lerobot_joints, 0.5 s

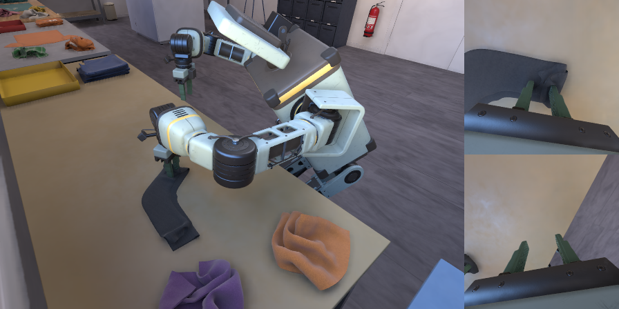R joints 135 45 -79 112 103 -104 -84, 469 -200 134, 1 0 -100, -45 -89 -1, 54. L joints 132 34 -97 98 -86 88 34, 540 159 23, 1 2 -100, -49 -87 -3, 32. Torso joints 278. Base. Camera 461 872 626, -14 -78 -61, -98 17 0
{"right_j1.pos": 134.7, "right_j2.pos": 45.2, "right_j3.pos": -78.9, "right_j4.pos": 112.4, "right_j5.pos": 102.9, "right_j6.pos": -103.5, "right_j7.pos": -83.6, "right_grip.pos": 49, "left_j1.pos": 132.1, "left_j2.pos": 34.4, "left_j3.pos": -96.6, "left_j4.pos": 98.5, "left_j5.pos": -85.7, "left_j6.pos": 87.5, "left_j7.pos": 34.1, "left_grip.pos": 29, "t1.pos": 278.0, "forward.pos": 0.0, "left.pos": 0.0, "turn_left.pos": 0.0}

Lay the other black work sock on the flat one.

{"right_j1.pos": 134.7, "right_j2.pos": 45.3, "right_j3.pos": -78.9, "right_j4.pos": 112.4, "right_j5.pos": 102.9, "right_j6.pos": -103.5, "right_j7.pos": -83.7, "right_grip.pos": 49, "left_j1.pos": 133.9, "left_j2.pos": 31.7, "left_j3.pos": -98.7, "left_j4.pos": 100.4, "left_j5.pos": -89.6, "left_j6.pos": 90.0, "left_j7.pos": 38.6, "left_grip.pos": 21, "t1.pos": 278.0, "forward.pos": 0.2, "left.pos": -0.1, "turn_left.pos": 0.0}
